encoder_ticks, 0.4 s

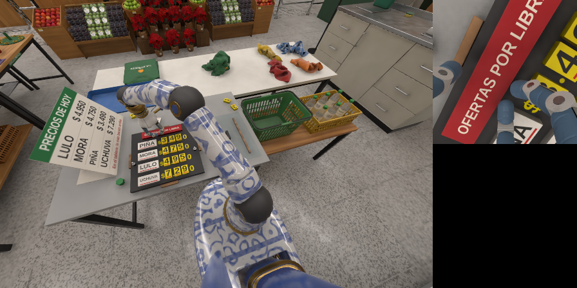R joints -20 52 24 65 -29 71 -131, 564 284 51, 4 -14 -99, -100 2 -4, 42, tips 0 -56 147, 11 9 149, -14 9 148. Torso joints 508. Base. Camera 7 131 670, 52 -17 -84, -30 -95 0
1820,2642,2327,2793,1721,2854,552,42,0,-56,147,11,9,149,-14,9,148,508,0,0,2048

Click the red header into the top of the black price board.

1903,2638,2365,2810,1768,2803,484,44,0,-56,147,16,10,149,-14,9,147,508,0,0,2048
